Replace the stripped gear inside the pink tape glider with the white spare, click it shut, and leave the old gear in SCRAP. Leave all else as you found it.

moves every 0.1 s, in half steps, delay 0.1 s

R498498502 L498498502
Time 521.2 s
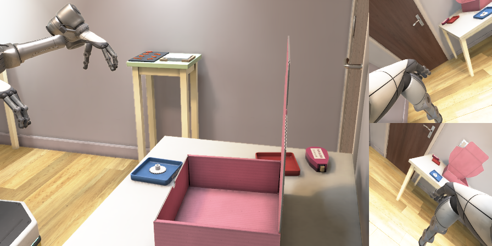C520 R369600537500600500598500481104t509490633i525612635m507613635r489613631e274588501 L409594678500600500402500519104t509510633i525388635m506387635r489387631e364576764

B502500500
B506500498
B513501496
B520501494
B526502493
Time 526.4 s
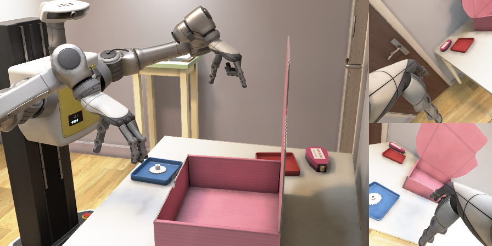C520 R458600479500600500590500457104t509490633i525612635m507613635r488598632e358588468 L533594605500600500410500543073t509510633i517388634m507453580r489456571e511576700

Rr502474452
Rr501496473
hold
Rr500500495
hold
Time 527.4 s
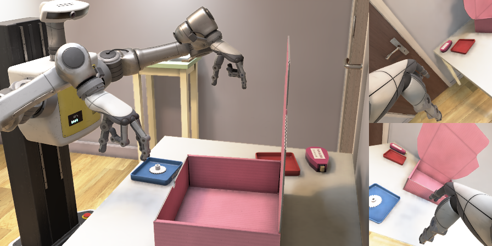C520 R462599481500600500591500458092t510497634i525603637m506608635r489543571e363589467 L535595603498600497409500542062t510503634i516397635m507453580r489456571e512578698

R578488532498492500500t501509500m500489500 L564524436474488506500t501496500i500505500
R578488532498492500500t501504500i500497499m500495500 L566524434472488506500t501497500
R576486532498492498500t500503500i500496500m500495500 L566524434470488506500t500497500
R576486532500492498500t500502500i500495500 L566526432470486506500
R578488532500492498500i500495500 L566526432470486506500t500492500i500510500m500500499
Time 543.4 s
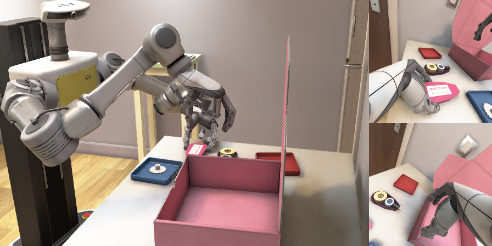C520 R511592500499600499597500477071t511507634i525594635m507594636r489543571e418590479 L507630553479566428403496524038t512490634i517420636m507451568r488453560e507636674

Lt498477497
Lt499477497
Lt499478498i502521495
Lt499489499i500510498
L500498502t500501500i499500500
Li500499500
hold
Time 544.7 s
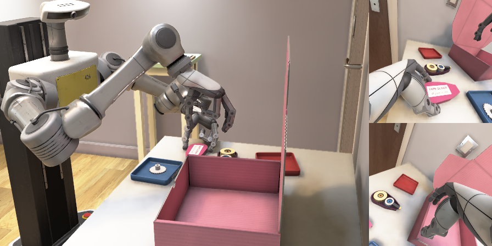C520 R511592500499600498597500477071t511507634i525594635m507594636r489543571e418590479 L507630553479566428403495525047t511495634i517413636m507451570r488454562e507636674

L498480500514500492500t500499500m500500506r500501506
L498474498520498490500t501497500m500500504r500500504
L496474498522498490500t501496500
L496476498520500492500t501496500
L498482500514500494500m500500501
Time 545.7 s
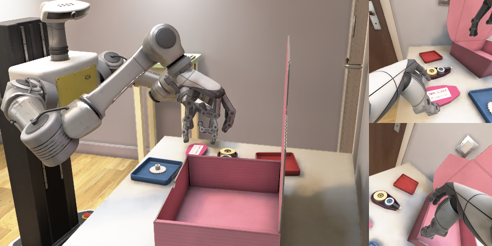C520 R511592500499600498597500477071t511507634i525594635m507594636r489543571e418590479 L507624553487581443403500523044t512491634i517408636m507453580r489456571e513622665

hold
hold
L498498502
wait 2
Ri500497500m500498500 L504496496506500500500t500499500i499501500
R500498504t501504500i500494500m500494500 L510494488512500498500t501496500i500504499
Rt501507500i500491500m500491500 L518492478520498496500t501492501i500508500
R498498504t502510500i500490500m500490500 L526490472524498494500t502490500i500510500
Rt502510500i500489500m500489500 L530488468528498492500t502491500i500511500e506440444
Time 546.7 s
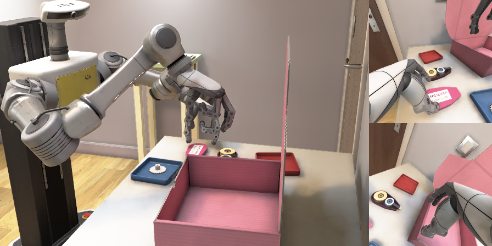C520 R512592500499600498597500477062t512510634i525588635m507589636r489543571e418590479 L509623551488585449403499523038t512487634i516412635m507453580r489456571e514617660

Rt502510500i500489500m500489500 L530488468528498492500t501493500i500505500e502438440
Rt502510500i500493500m500494500 L528488468530498494500t501493500i500505500e498440440
Rt502510500i500495500m500494499 L528490468528498494500t499502500
Rt500500499i500499500m500497499 L530490466528498492500t500496499i501511498m500500498r500500499
Rt500506498i500495499m500493498r500500499 L532490466528498492500t500499500i500502500m500500501r500500501
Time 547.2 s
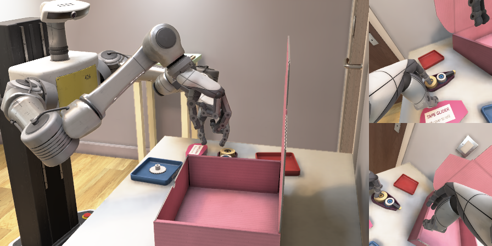C520 R511592500499600498597500477032t515526634i525574635m507575636r489543571e418590479 L518622542493596474402499521022t514476634i516423636m507453580r489456571e514601644

Rt500501500i500498500m500499500r500500501 L530494468528498492500t500499500i500501500m500500501
Rt500502500i500499500r501500500 L526498470526498494500t500492499i500506499m500500499r500500499
Rt500508498i499496499m500497499r500500498 L518506478520498494500t500499500i499499500m500499500r500501500
Rt500500501i500501500m500500501r500500501 L512512488512498494500t500498500i500501500r500501500
Rt500502500i500499500m500499500r499500500 L506514496t499502501i499496501m500500501r500500501
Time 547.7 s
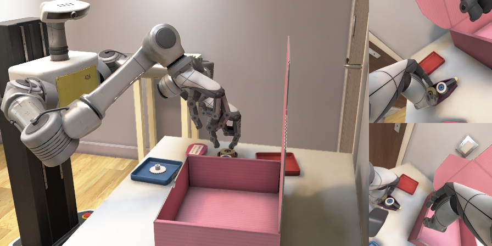C520 R511592500499600498597500477024t515530633i525571635m507571635r490543571e418590479 L525622535499600498402499519013t515471633i517430635m507453579r489457571e509591628

Rt500507499i500496500m500497499r500500498 L502512500
Rt500499500i500501500m500502500r500500501 L500508502500500500500
Rr500500501 Li500499500
Rm500503501
hold
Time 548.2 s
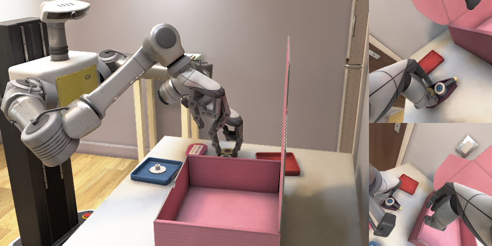C520 R511592500499600498597500477022t516532633i525570635m507571635r489543571e418590479 L526625534500600500402500519018t515473635i516426636m507453580r489457572e508592627

Rt500499501 Lt501497500i500502500
L498504504t501494500i500505500
L498510502500502500500t501494500i500505500
L500514502t501495500i500505500
L500514502t501495500i500505500
Lt501495500i500505500
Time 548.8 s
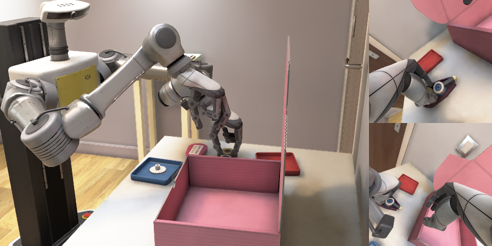C520 R511592500499600498597500477026t515530635i525572635m507572635r489543571e418590479 L526627534500600500402500520009t516467635i517431636m507453580r489457572e508593627

Lt500498500i500506500
Lt501496498i501505498r500500499
Lt501489496i502511496m500500497r500500497
L498490504t502482494i503515494
L498480504t502482494i503515494m500500496r500500497
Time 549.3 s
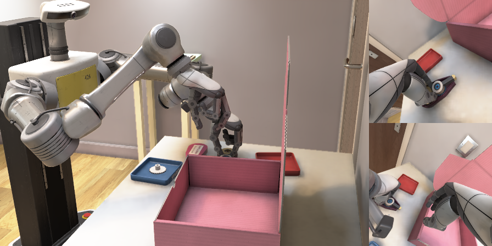C520 R511592500499600498597500477026t515530635i525572635m507572635r489543571e418590479 L526628534500600500402500520005t516465634i517435635m507453579r489457570e508594627

L498472502t501483495m500500497r500500497
R500498504 L498470504498500500500t501484495m500500497r500500497
R504508516 L494468518492504502500t501489497i501510497m500500497r500500497e512490522
R512520534 L486468536486506504500t500494498i499506498m500500497r500499497e522498548
R520534558e518512508 L476472562480510506500t501493498i500507498m500500497r500499497e530514578
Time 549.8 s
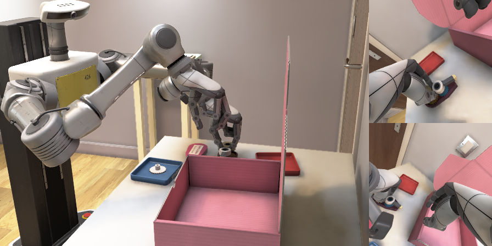C520 R512593501500600498597500477026t515530635i525572635m507572635r489543571e418590480 L526622535500600498402500521003t516463634i518435635m507453574r489457566e509591629

R526544572500498500500e534526522 L466476580476512508500t501491497i501509497m500500497r500499497
R528550582e542534528 L464480586476512508500t501489497i502511497m500500497
R530556584502500500500 L466486582476512510500t501487496i502512496m500500497r500499498
R530558582 L468490576476514510500t501486495i502514495m500499498
R530556582 L468488572478514508500t501484495i502516495m500499498r500498499
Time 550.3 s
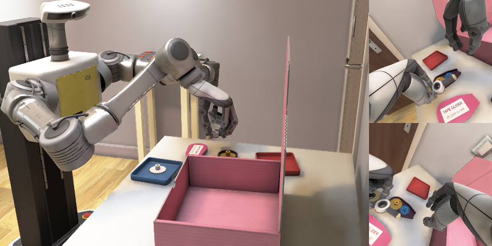C520 R519605519499600499598500478026t515530635i525572635m507572635r489543571e427597485 L518616553493597478405500530003t516463634i517435635m507453569r489455561e516598654

R530556580502498498500 L474490560482510508500t501484495i502515495
R526554574 L480494544486506506500t502484495
R518550554 L486496528492504504500t502484495
R510542530 L492496516496504502500t502485495
R502530512 L496498506498502502500t502485495
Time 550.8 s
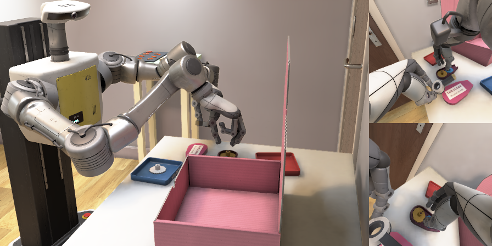C520 R526620539500600500598500479026t515530635i525572635m507572635r489543571e437606494 L512614566486592464407500538003t516463634i517435635m507452567r489453560e516605672

R498518504 Lt502485495
R498506500 Lt502485495
Lt501485495
Lt501485495
R498498500 Lt501485495
Lt501485495
Lt501485495
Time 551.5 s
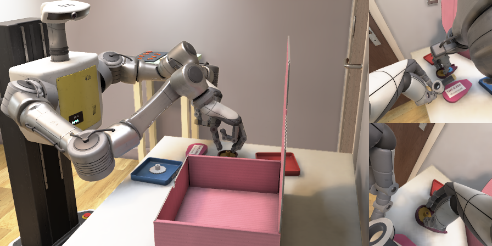C520 R527625540500600500598500479026t515530635i525572635m507572635r489543571e437609495 L512614567485592463408500538003t516463634i517436635m507452567r489453560e516606673

R498498500 Lt501485495
L496498500t501485495
Lt501485495i503516494
R498498500 L498498500t501485495
Lt501485495
Lt501485495
R498502500t501504500i500498501m500497501 Lt501485495
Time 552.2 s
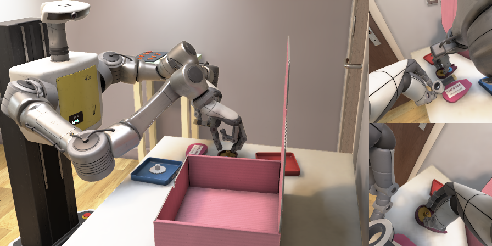C520 R527625540500600500598500479026t515530635i525572635m507572635r489543571e437609495 L511614567485592463408500538003t516463634i517436635m507452567r489453560e516606673

R498508500t501506500i500497501m500495501 Lt501485495
R498514500500502500500t501506500i500496500m500495500 Lt501485495
R498514500t501505500i500494500m500494500 L498498500t501485495
R498510500t501505500i500494500m500494500 Lt501485495
R498504500t501505500i500494500m500494500 Lt501485495
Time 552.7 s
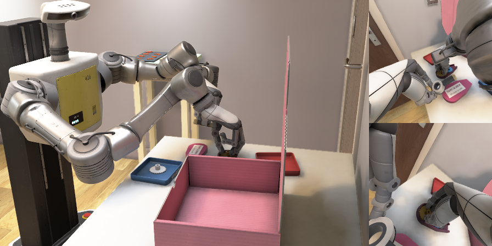C520 R527628540500600500597500478012t516537635i525566636m507565636r489543571e436610495 L511614567485592463408500538003t516463634i517436635m507452567r489453560e516606673

Rt501505500i500494500m500494500 Lt501485495
Rt500502499i500498499m500498499 Lt501485495
R498494500t501506498i499497499m500497498r500500499 Lt501485495
R498486500t501511496i499495498m500496497r500500497 Lt501485495
R500478500t501512496i499494498 Lt501485495
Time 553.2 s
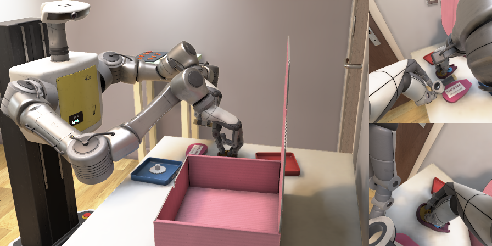C520 R527628540500600500597500478006t517539634i526563636m507560635r489543571e436611495 L511614567485592463408500538003t516463634i517436635m507452567r489453560e516606673

R498474502t501511496m500496498r500500497 Lt501485495
R504468498t501511496i498492497m499495498r500500497 Lt501485495
R516456492500498500500t501511497r500500497 Lt501485495
R538454480500496500500t501510497r500501497 Lt502485495
R564468466500494500500t501511497m500497499r500501497 Lt502485495
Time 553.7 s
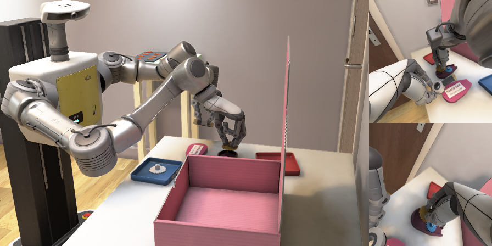C520 R530619538500600500598500479004t517540634i525563636m506559635r489543566e438606496 L511614567485592463408500538003t516463634i517436635m507452567r489453560e516606673

R584482456500494500500t501510497i499493498r500501497 Lt502485495
R590492454500494498500t501511497r500501497e536466536 Lt502485495
R590502452498494498500t501511496i499492497e538472544 Lt502485495
R586512452498494498500t500511496r500501498e540478552 Lt502485495
R570530462500494496500t500511496r500501499
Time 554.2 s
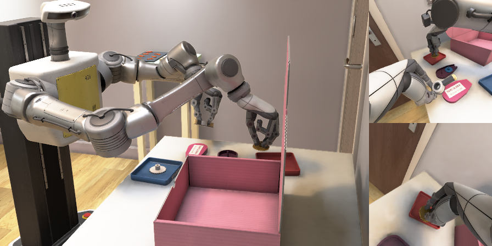C520 R552617527498600500599502484004t517541634i526563636m506559635r489545561e447597504 L511614567485592463408500538003t516463634i517436635m507452567r489453560e516606673

R542548478t500511496r500501499
R516552490t500511497
R504540496t500511497
R498522500t500507498i498494498m500499499
R498508502t500507497
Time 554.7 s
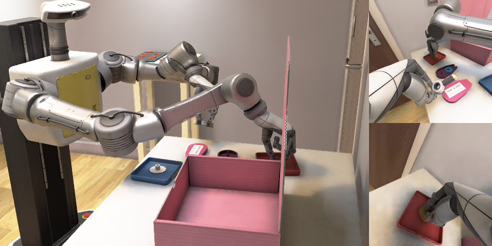C520 R561627522500600500599500486004t517541634i526562636m506559635r489546560e451599510 L511614567485592463408500538003t516463634i517436635m507452567r489453560e516606673

Rt500507497
Rt500508497
Rt500508498
Rt500504499i499497499m500499500
R496496500t500501500i501500500m500500501
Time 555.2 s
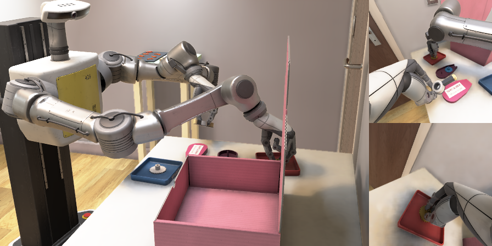C520 R561628522500600500599500486005t517540634i526562636m506560635r489546560e451600510 L511614567485592463408500538003t516463634i517436635m507452567r489453560e516606673

Rt500499500i500501500m500501500
Ri500501500
Rt500499500i499501500m500502500
Rt500499500i500501500m500502500
R498492500t499496500i500505500m500506500r500500501
